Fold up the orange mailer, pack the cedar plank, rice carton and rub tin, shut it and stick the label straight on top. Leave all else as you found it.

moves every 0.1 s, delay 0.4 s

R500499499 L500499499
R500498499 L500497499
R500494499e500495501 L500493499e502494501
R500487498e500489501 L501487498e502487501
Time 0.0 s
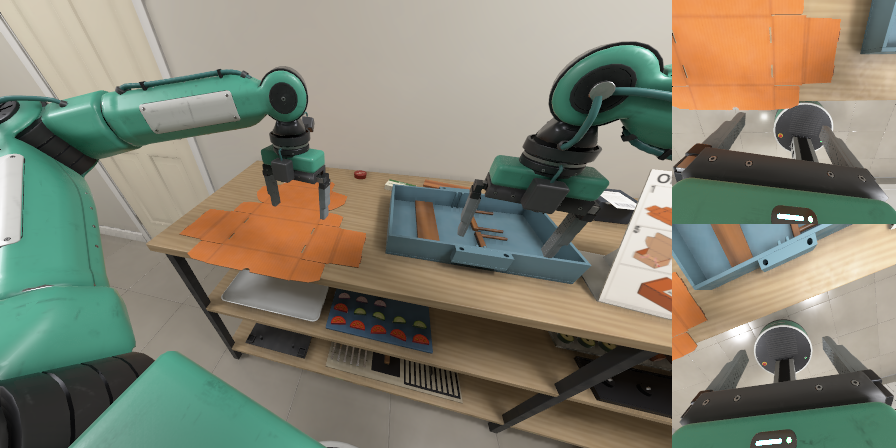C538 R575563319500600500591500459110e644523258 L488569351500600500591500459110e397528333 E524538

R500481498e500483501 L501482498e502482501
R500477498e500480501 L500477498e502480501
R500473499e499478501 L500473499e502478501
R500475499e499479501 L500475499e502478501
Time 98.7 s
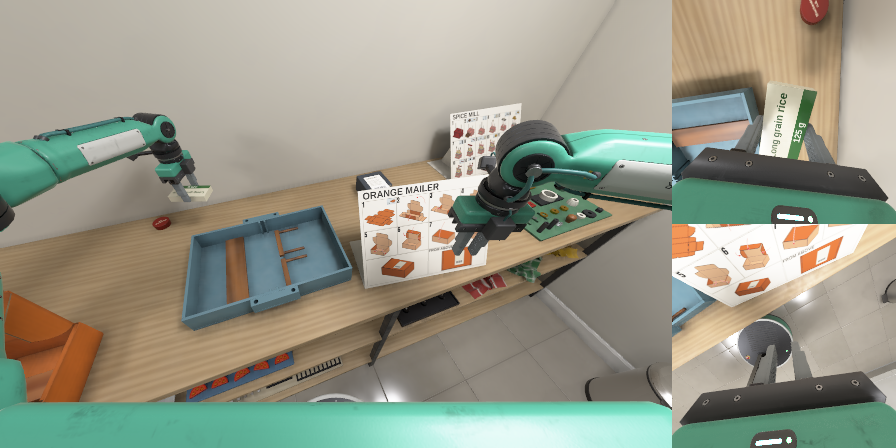C546 R573594321500600500600500500022e656534279 L390610397500600500499500600057e375546303 E500546

L504439492500501500500e507477499
L504443493500501500500e509479500
L503464495500501500500
hold
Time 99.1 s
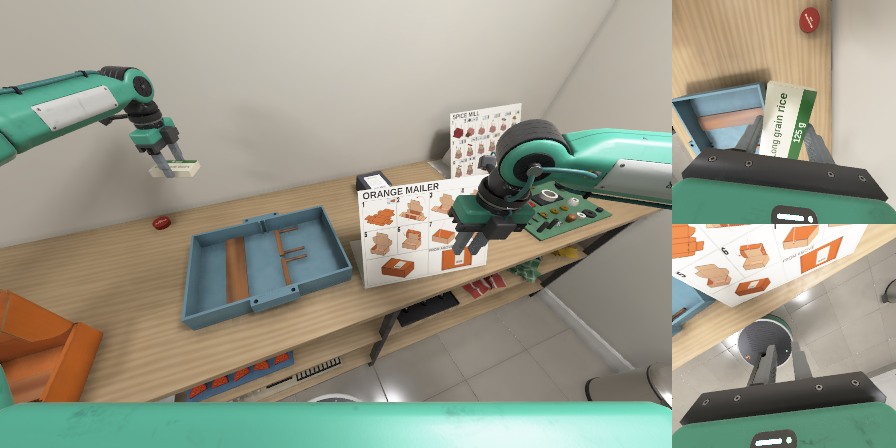C546 R573594321500600500600500500022e656534279 L392588394500600500501500600057e375537301 E500546

L500499499
hold
hold
B496502507
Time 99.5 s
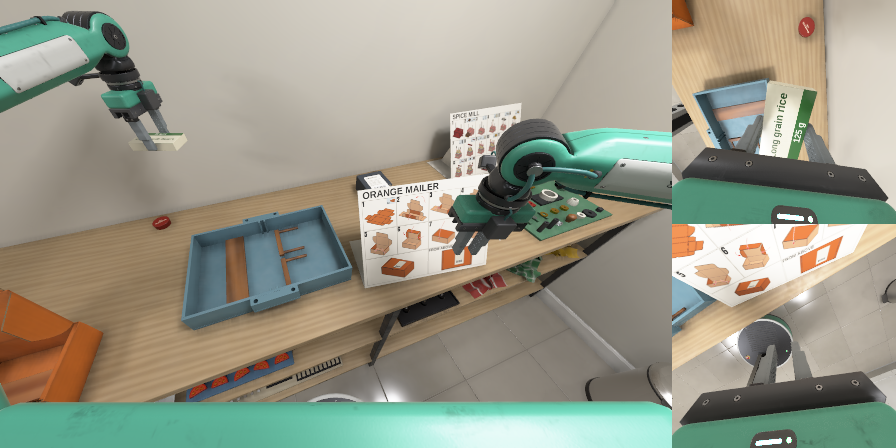C546 R573593321500600500600500500022e656534279 L393570392500600500502500600057e376529300 E500546

B490506521
B483511536
B476515549
B471517560
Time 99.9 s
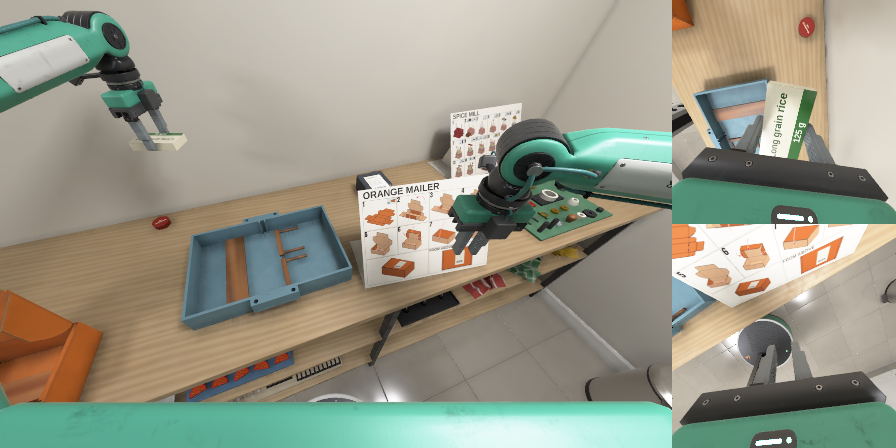C546 R573594321500600500600500500022e656533278 L393570392500600500502500600057e376529299 E500546

B467519568
B465520572
B464520573
B465519572
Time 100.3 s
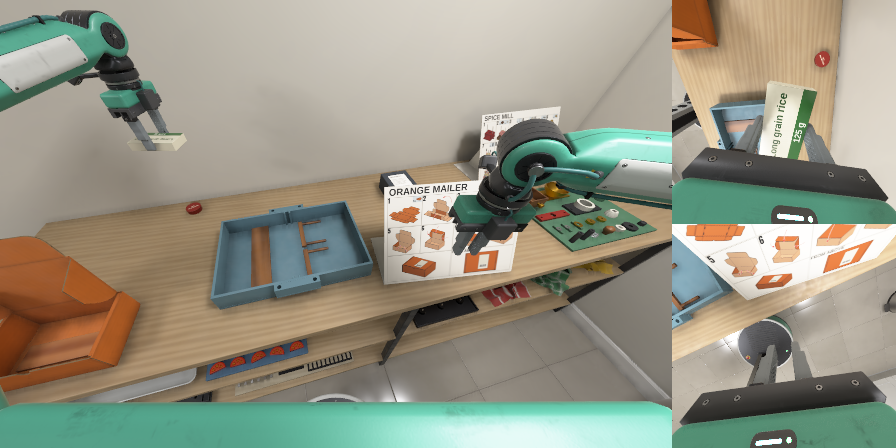C546 R573593320500600500600500500022e656533278 L392570391500600500502500600057e376529299 E500546

B468518567
B473516557
B478513545
B485510532
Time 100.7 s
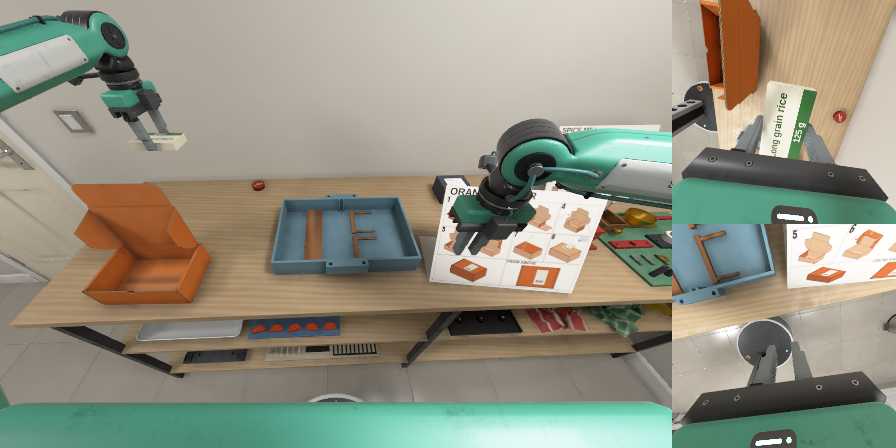C546 R573593321500600500600500500022e657534279 L393570392500600500502500600057e377529299 E500546

B492505517
hold
hold
hold
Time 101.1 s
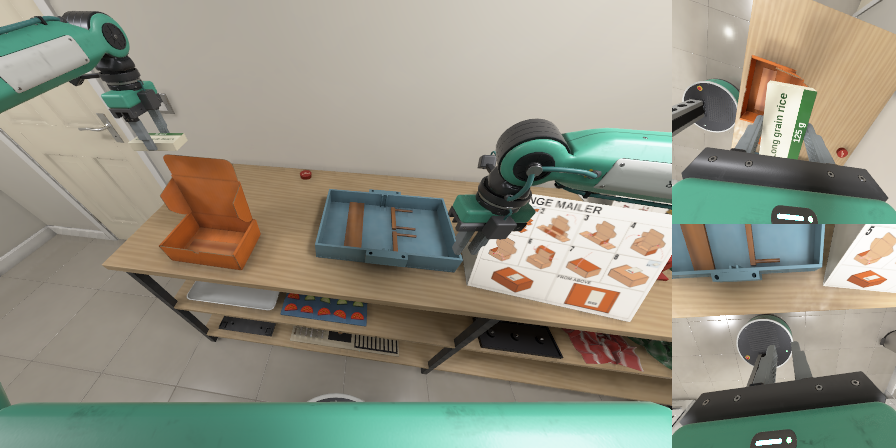C546 R574593321500600500600500500022e657534280 L393570392500600500502500600057e378529301 E500546

hold
hold
hold
hold
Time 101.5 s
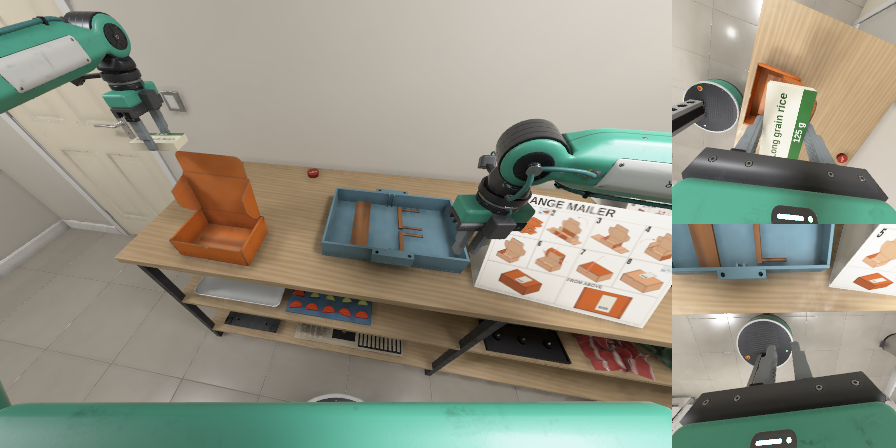C546 R573594321500600500600500500022e656534279 L393570392500600500502500600057e376529300 E500546

hold
L506520484
L510541468500501500500
L511551462500504500500
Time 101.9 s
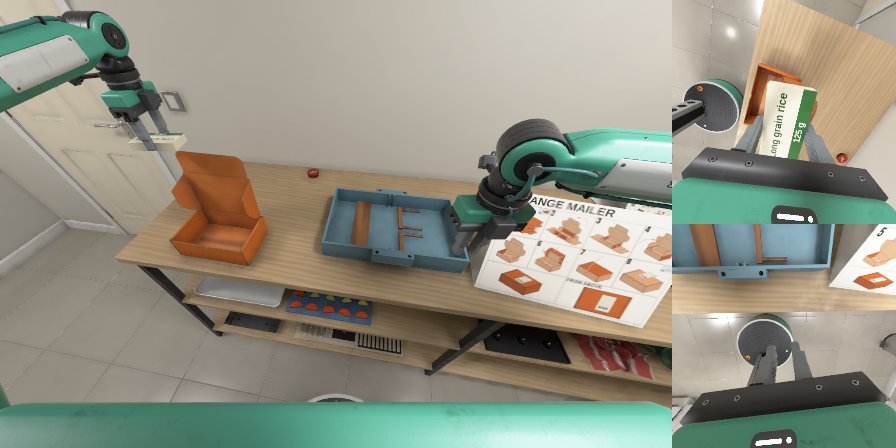C546 R573593321500600500600500500022e656534279 L393570392500600500502500600057e377529300 E500546

L512551465500508499500e479518480
L513554470500510499500
L514555474500510499500
L513558479
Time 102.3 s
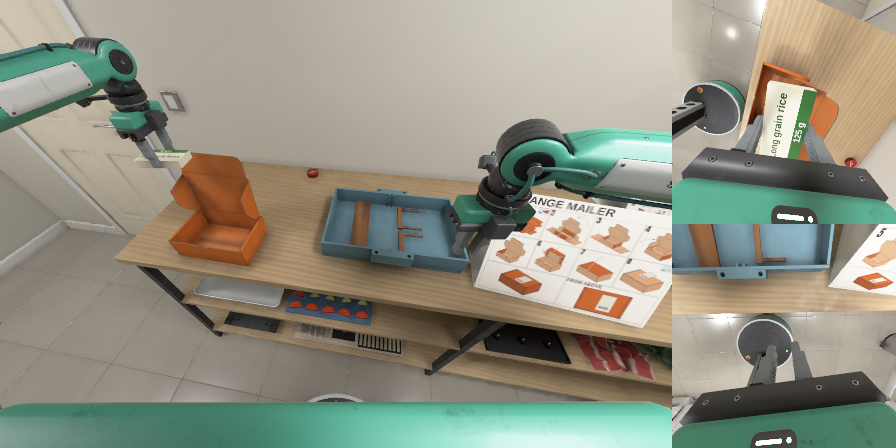C546 R573593321500600500600500500022e656534279 L396584382499600500505500600057e368535292 E500546

L512559484500502500500e497519501
L510560490500501500500e502516507
L509555496e505516511
L505535498
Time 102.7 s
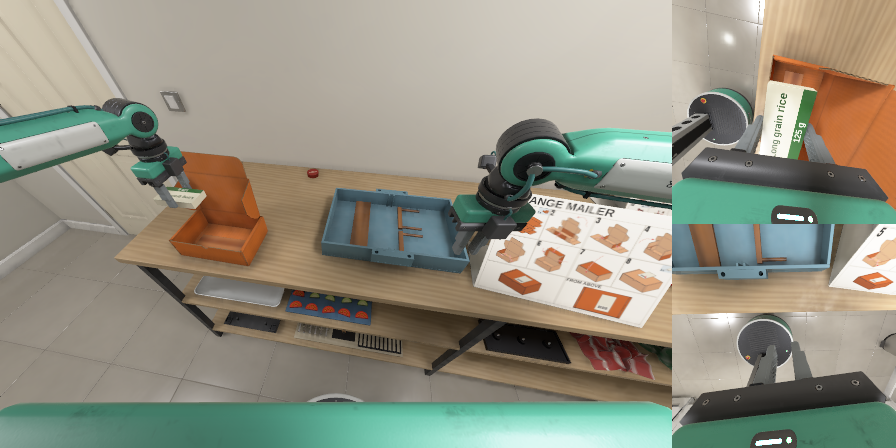C546 R573593321500600500600500500022e656534279 L401605373500600500517500599057e362541287 E500546

L502511499
hold
hold
L500498499
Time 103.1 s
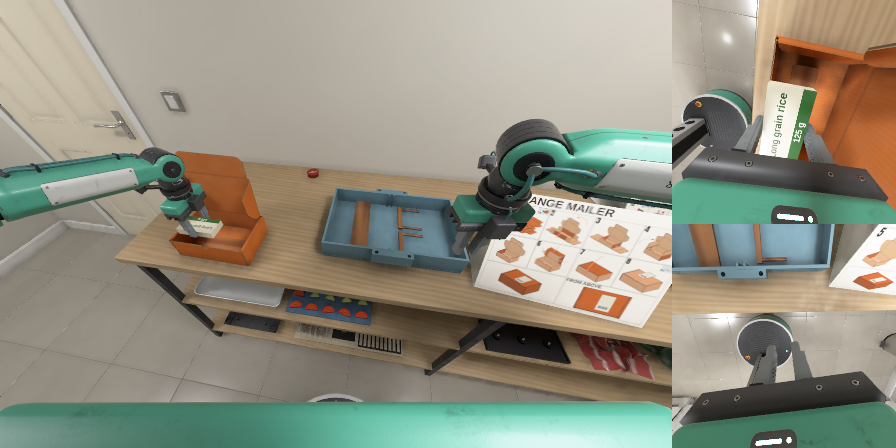C546 R573594321500600500600500500022e656534279 L404630370500600500518500598057e362550289 E500546

hold
hold
L499499499
hold
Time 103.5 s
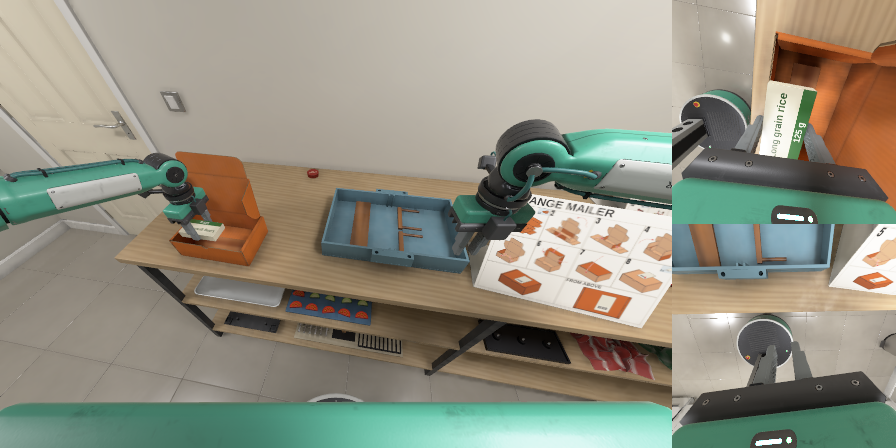C546 R573594321500600500600500500022e656534279 L404631370500600500518500598057e362550289 E500546

hold
hold
L496506514
L491515526
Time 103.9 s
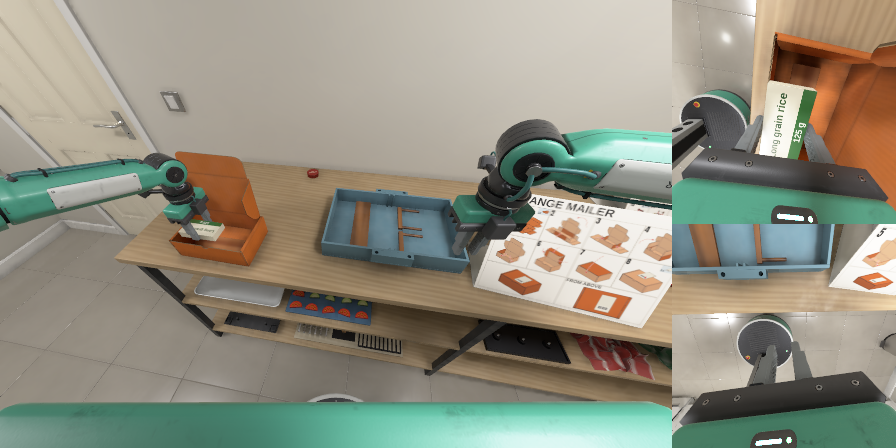C546 R573594321500600500600500500022e656534279 L404631370500600500518500598057e362550289 E500546

L492527523
L494535512
L497538503e509515512
L499536499e508513511
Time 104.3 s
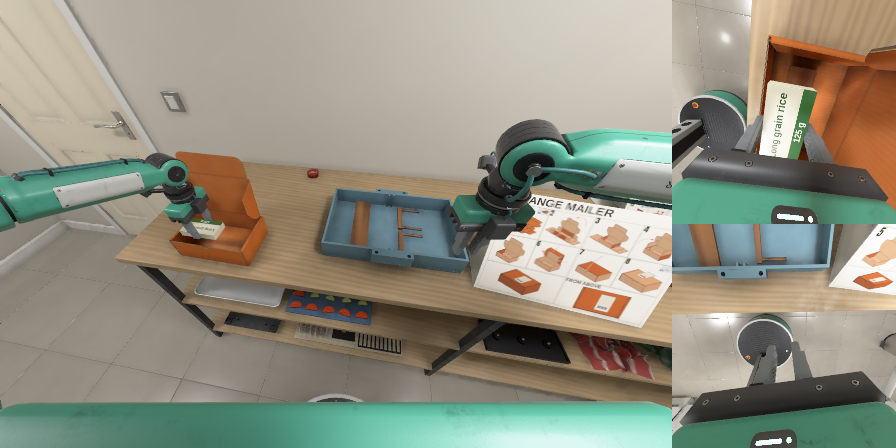C546 R573594321500600500600500500022e656534280 L402634376500600500518500598057e365552293 E500546

L500528498
L500518499
L500507500
hold
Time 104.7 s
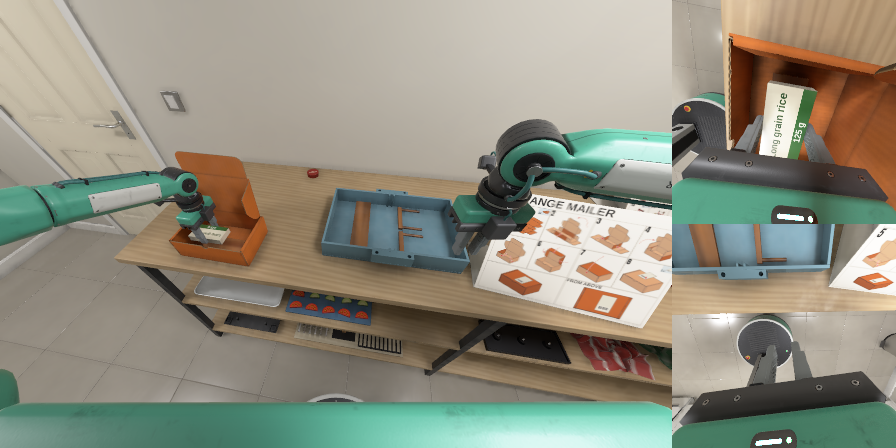C546 R573593321500600500600500500022e656534279 L401650379500600500518500598057e368558297 E500546

L501499498500500500500
hold
hold
L500499499
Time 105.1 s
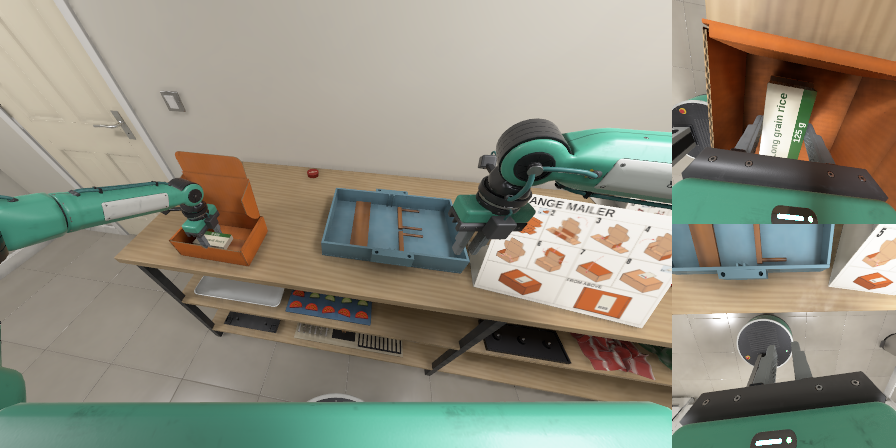C546 R573593321500600500600500500022e656534279 L401655379500600500518500598057e369560299 E500546

hold
R512502499500502500500 L500500499500500500518
R534506499500504500500
R551510500500506500500 L501498499
R557511499500507500500
R556511499500507500500 L501487499
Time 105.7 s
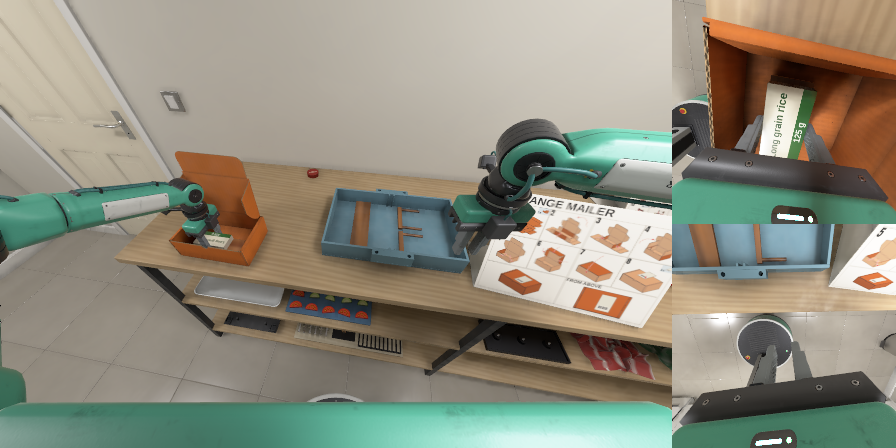C546 R573593321500600500600500500022e656534279 L401655379500600500518500598057e369560299 E500546

R556511500500507500500 L500470499
R555511501500507499500 L501456498
R556511500500507499500 L503452496e494480491
R543508499500506499500 L505457487e492481488
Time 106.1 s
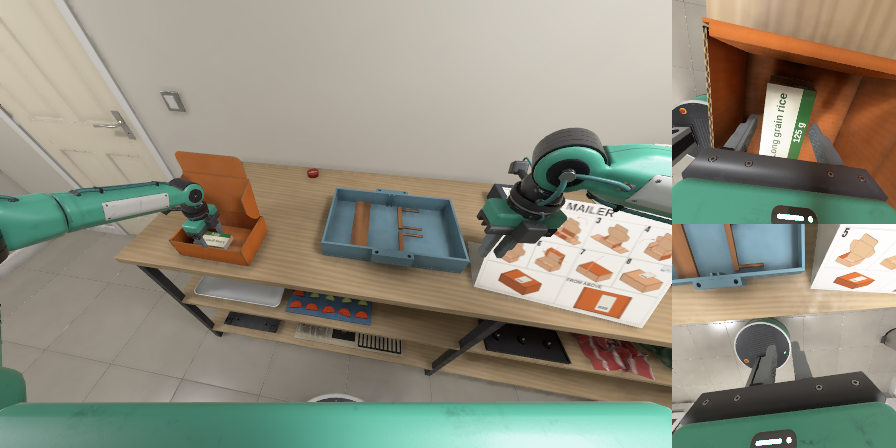C546 R594598322500600500600500491022e666547260 L401654379500600500518500598075e369560298 E500546

R522504500 L509464475e488484482
L509471463e484490476
L506474457499500499500e482493471
L505474454e482493468
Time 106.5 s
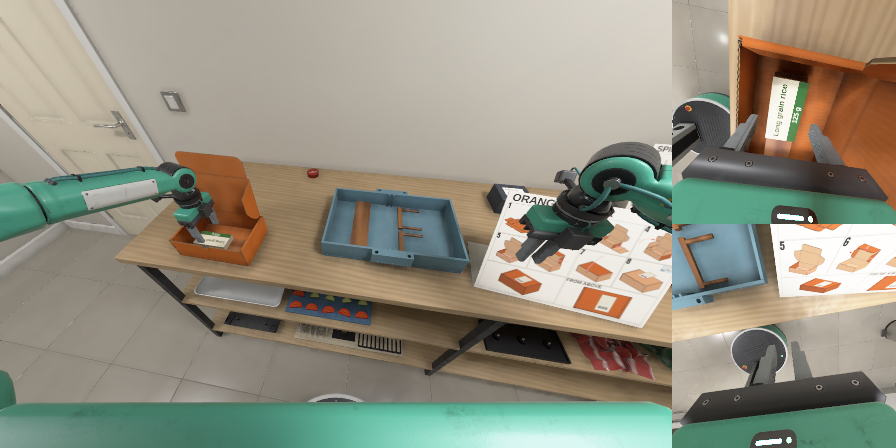C546 R617603322499600499598501481022e670556245 L402637378500600500518500598075e365552294 E500546

L505473453
L504478463
L502489481
hold
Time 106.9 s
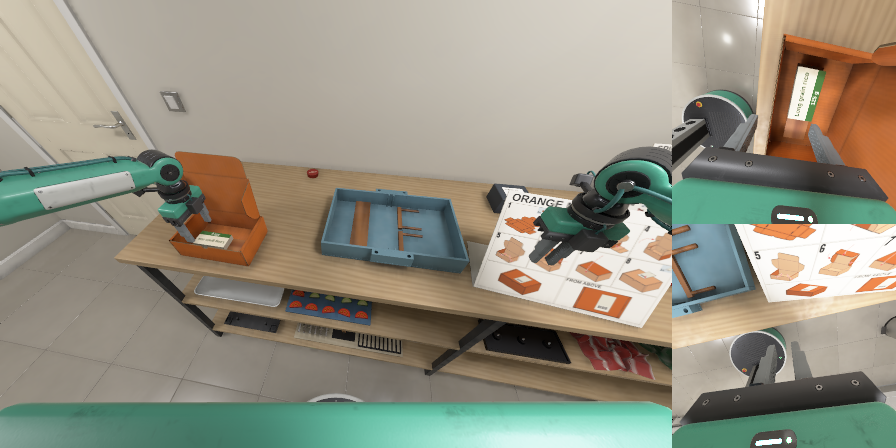C546 R620603323500600499598500480022e670556244 L405624362500600500518500598075e358548281 E500546

hold
hold
hold
hold
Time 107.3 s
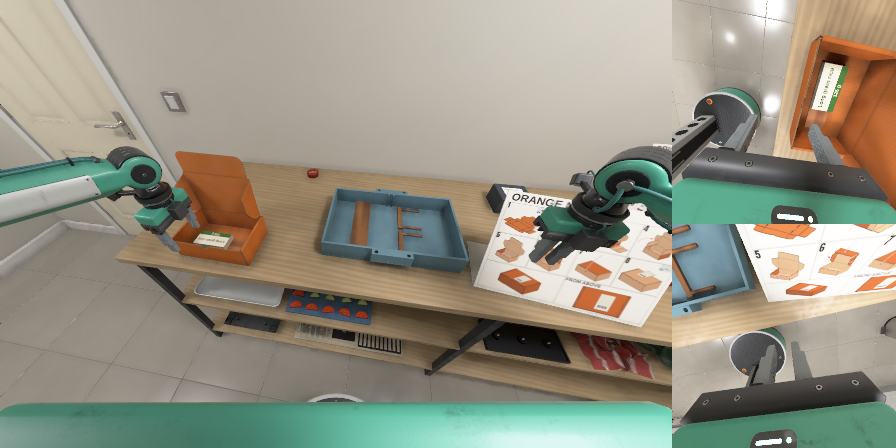C546 R620603323500600500598500480022e670556245 L406617351500600500518500598075e354548274 E500546

L499499497
R499499499 L499499497
hold
hold
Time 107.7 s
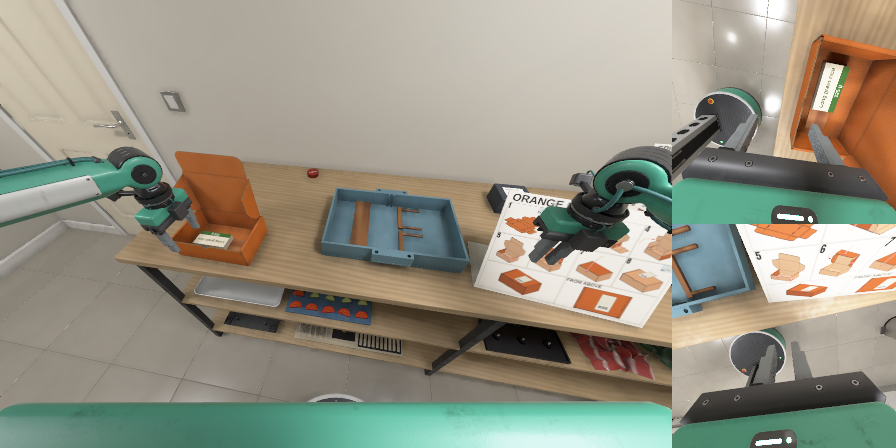C546 R620603323500600500598500480022e670556244 L406617351500600500518500598075e354548273 E500546

R500499499
hold
B503502506
B509506516
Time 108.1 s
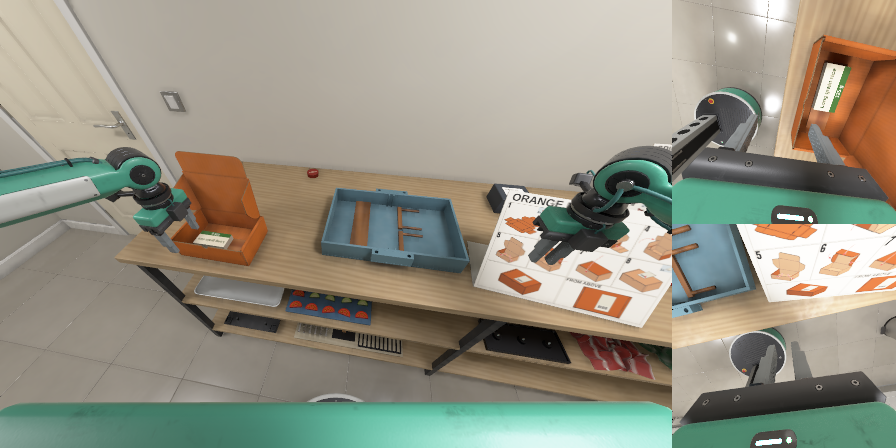C546 R620603323500600500598500480022e670556245 L406617350500600500518500598075e354548273 E500546

B516512529
B523517540
B529522551
B534525560
B538529569
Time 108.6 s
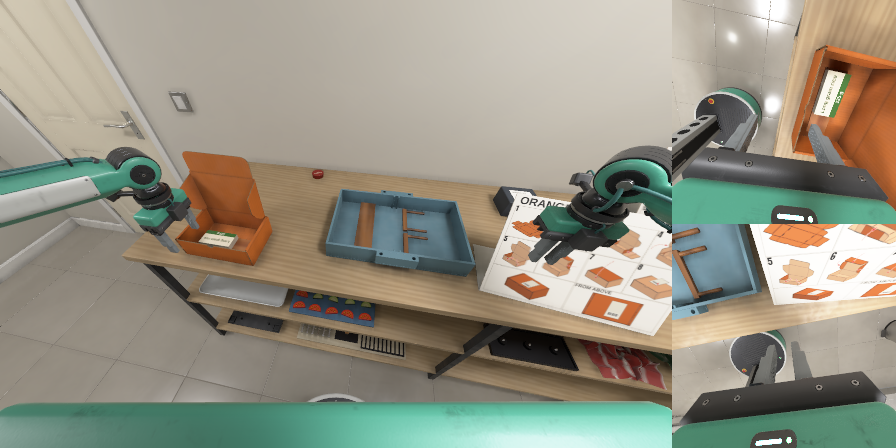C546 R620603323500600500598500480022e669556246 L405617351499600500518500598075e353548274 E500546

B540531574
B541533577
B543534579
B543534579
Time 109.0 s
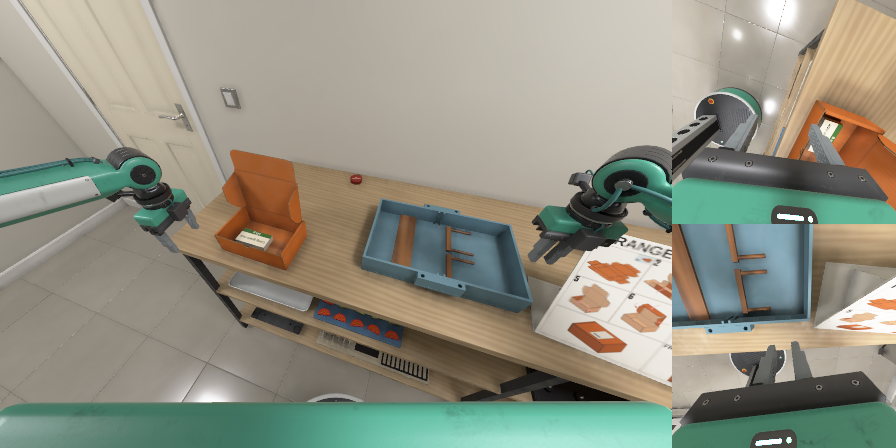C546 R620603323500600500598500480022e669556245 L405617350500600500518500598075e353548273 E500546

B541532575
B539530571
B535526563
B530523555
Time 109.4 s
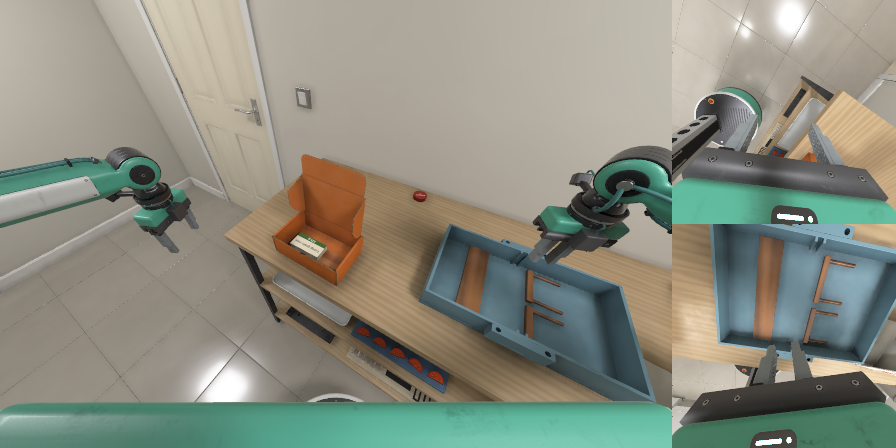C546 R620603323500600500598500480022e672556237 L406617350500600500518500598075e357548275 E500546

B524518544
B518514533
B512508521
hold
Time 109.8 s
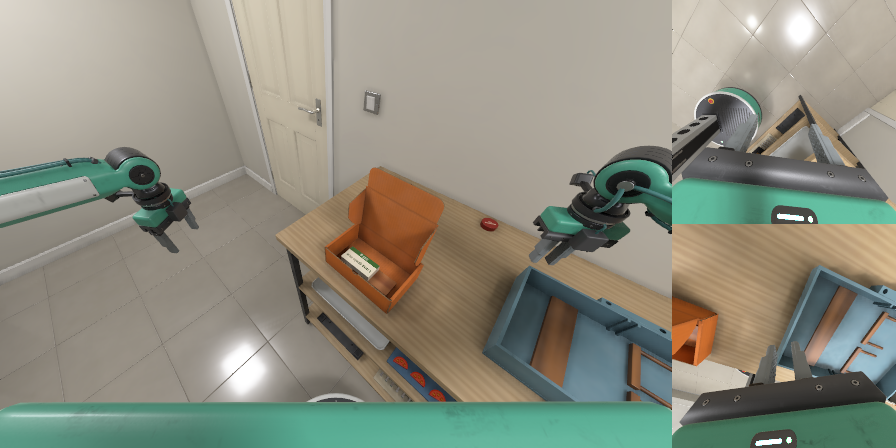C546 R620603322500600499598500480022e672556239 L406617350500600500518500598075e356548273 E500546

hold
hold
hold
hold
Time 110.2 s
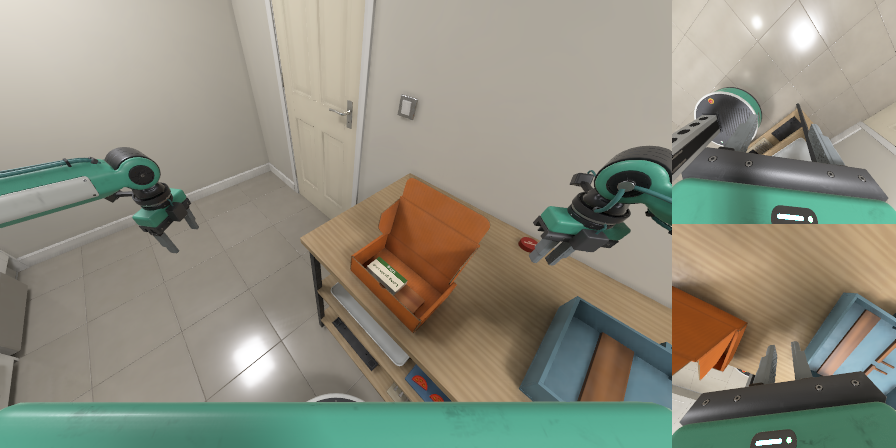C546 R620603322501600499598499480022e671556244 L406617350500600500518500598075e355548272 E500546

hold
hold
hold
hold
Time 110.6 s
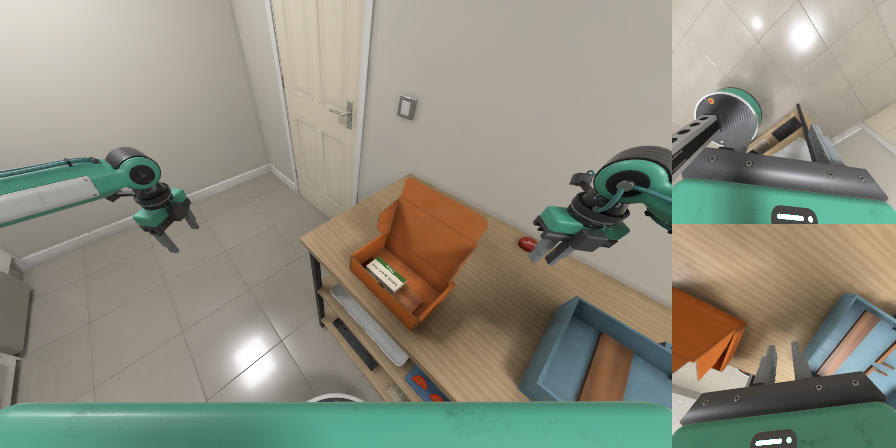C546 R620603323500600500598500480022e670556245 L406617350500600500518500598075e354548273 E500546

hold
R502501502500501500540
R516507514500505500540
R532515527500510500540
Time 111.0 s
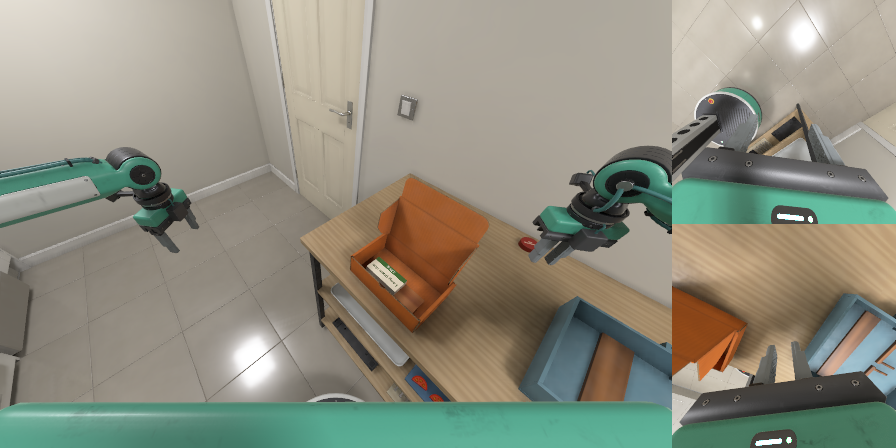C546 R620603323500600500598500480022e670556245 L406617350500600500518500598075e354548273 E500546

R540519534500512500540
R542519535501513500528
R541518535501513499500
R541518535501513499500
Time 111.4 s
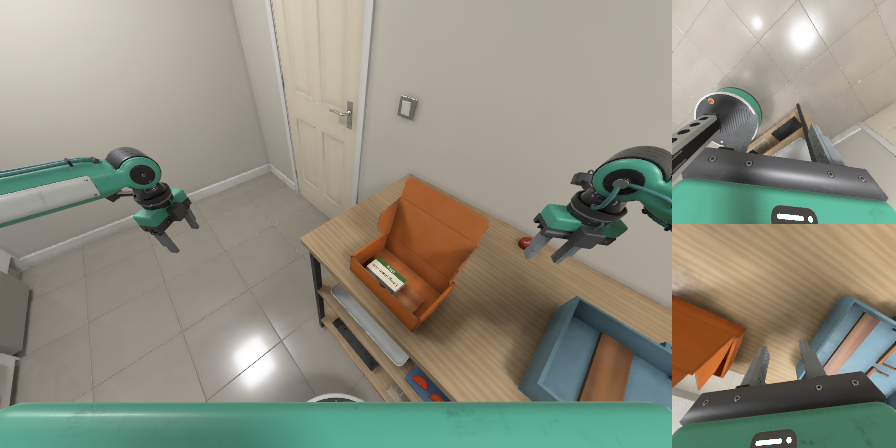C546 R625605327500600500597500475056e670556246 L406617350500600500518500598075e354548273 E500546

R541518535501513499500
R542519535501513500500e492492531
R540519535501512500500
R541518536501513499500
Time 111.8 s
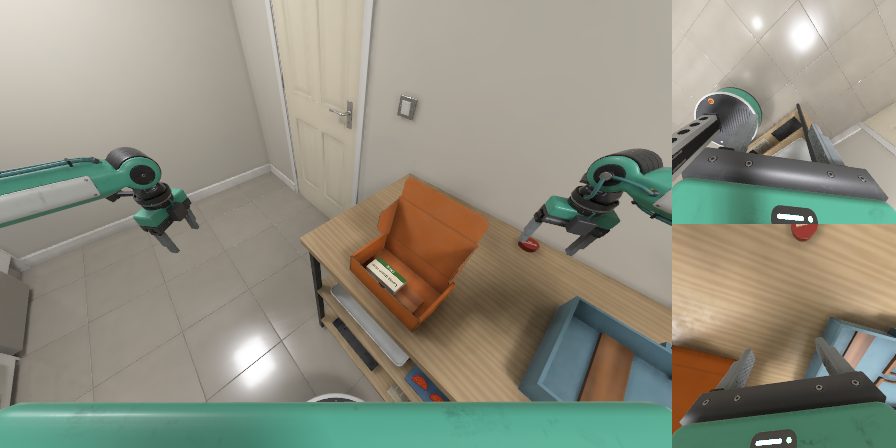C546 R644615344500600499589500455090e668554255 L406617350500600500518500598075e354548273 E500546

R540518535501513499500
R541518536501513499500
R541518536501513499500
R537517533501512499500
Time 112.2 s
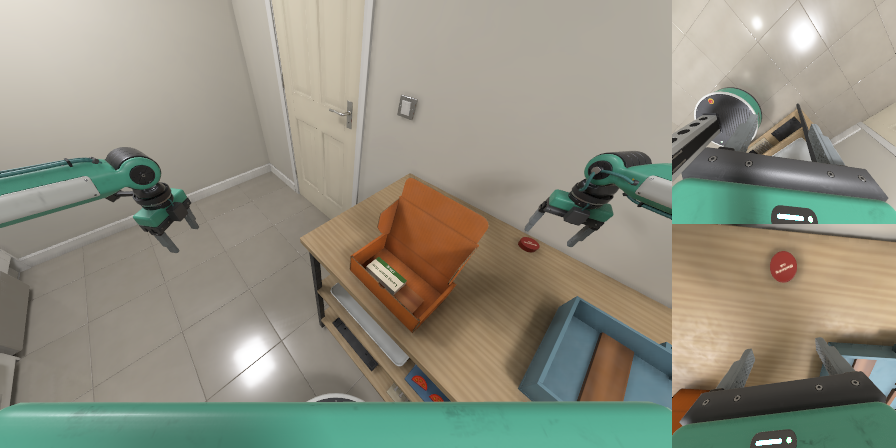C546 R659622358499600499581500441090e666552264 L406617350500600500518500598075e354548273 E500546

R523510521501507499500
hold
hold
hold
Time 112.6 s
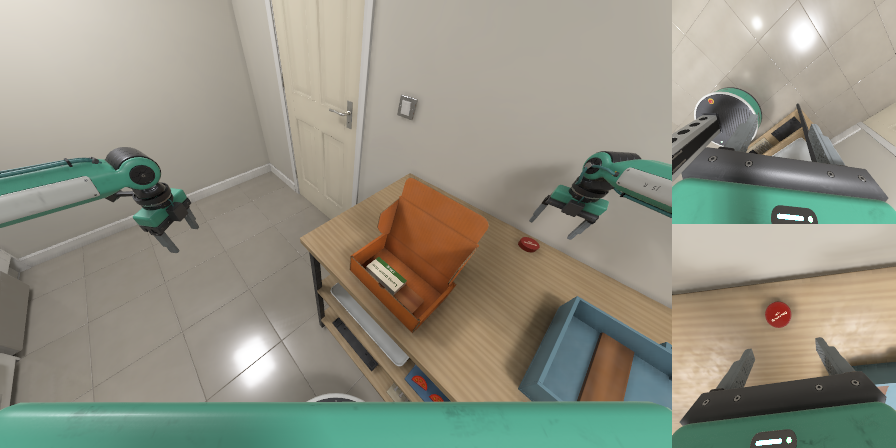C546 R678631374499600499566500425090e655555287 L406617350500600500518500598075e353548272 E500546

hold
hold
R499500501
R499500501
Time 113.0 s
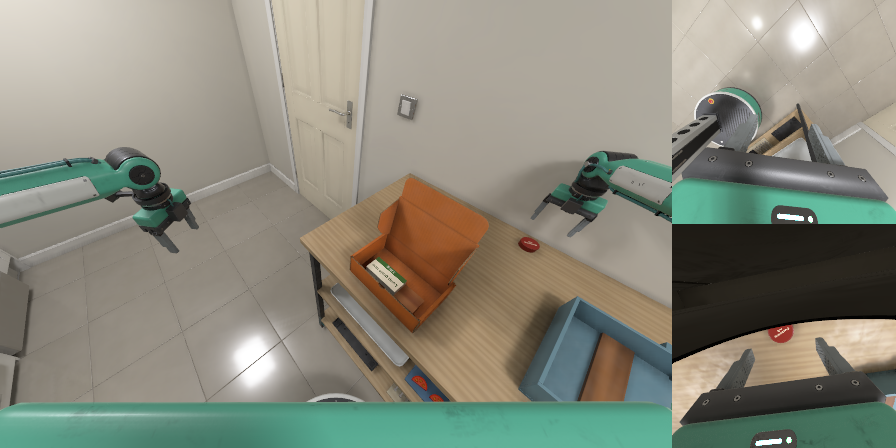C546 R680632376500600500565500424090e654556289 L406617350500600500518500598075e353548272 E500546

hold
hold
R497514499
R495529499
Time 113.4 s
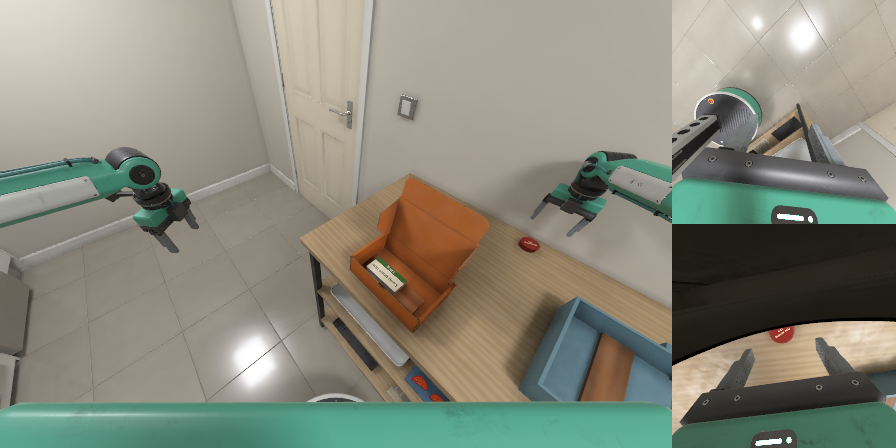C546 R680633377500600500565500424090e654556289 L406617350500600500518500598075e353548272 E500546

R495537499
R496535499
R497532499e491515512
R498529498
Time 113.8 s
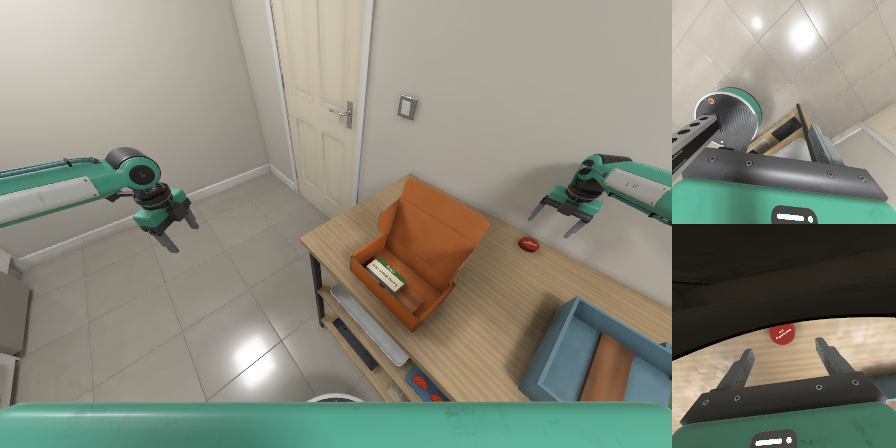C546 R679639377500600500565500424090e653559291 L406617350500600500518500598075e354548273 E500546

R499521498
R499515498
R499506499
R500501499
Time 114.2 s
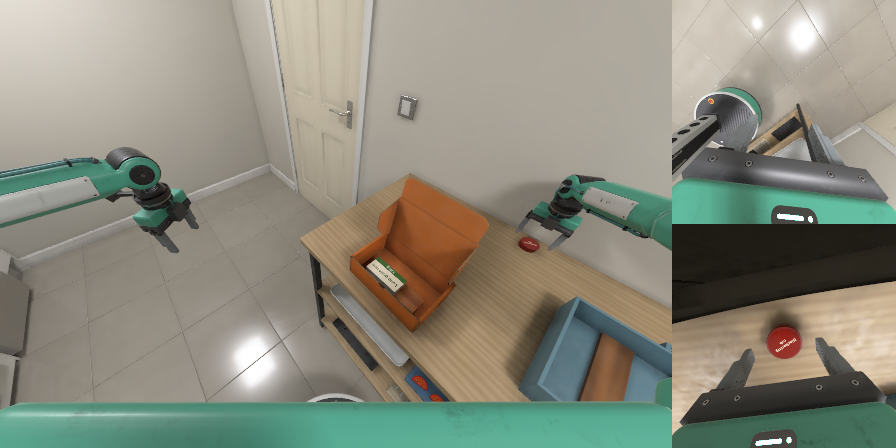C546 R678653377500600500565500424090e650566294 L406617350500600500518500598075e353548272 E500546

hold
hold
hold
hold
